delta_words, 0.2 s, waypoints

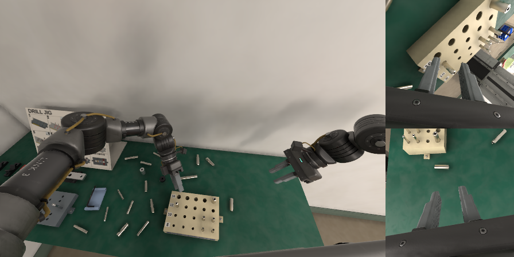R 305 516 245, -58 82 -4, -8 0 100, 30. L -61 632 248, 30 70 -65, 50 -69 -52, 32. Base. Camera 725, 0 73 68, 100 0 0

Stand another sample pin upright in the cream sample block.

R right 0 L left 39 down 10 away 6 tipnear 9 ccw 17 tipleft 18 B500500500
